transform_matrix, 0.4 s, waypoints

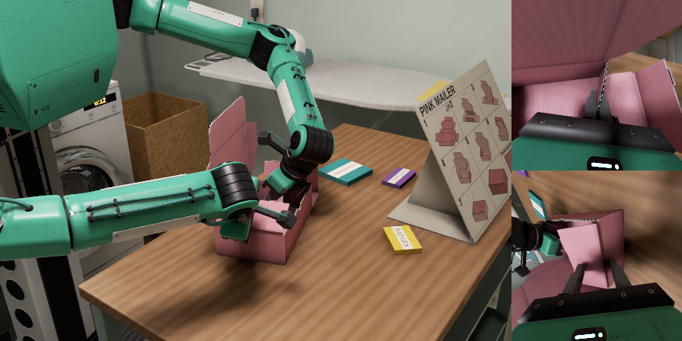R 548 -23 87, -27 66 -70, 10 -71 -70, 50. L 501 172 18, -56 12 -82, 17 99 2, 3. Base. Camera 987 -802 633, -42 79 -44, 89 45 -5
right matrix: 0.957 0.097 -0.273 0.548 0.259 -0.708 0.657 -0.023 -0.130 -0.699 -0.703 0.087; gripper: 0.050
left matrix: -0.808 0.170 -0.565 0.501 0.127 0.985 0.115 0.172 0.576 0.021 -0.817 0.018; gripper: 0.003
base: 0.000 0.000 0.000

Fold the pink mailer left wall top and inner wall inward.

right matrix: 0.876 0.127 -0.465 0.535 0.244 -0.949 0.201 -0.015 -0.416 -0.289 -0.862 0.061
left matrix: -0.798 0.164 -0.579 0.499 0.131 0.986 0.098 0.172 0.588 0.003 -0.809 0.002; gripper: 0.005
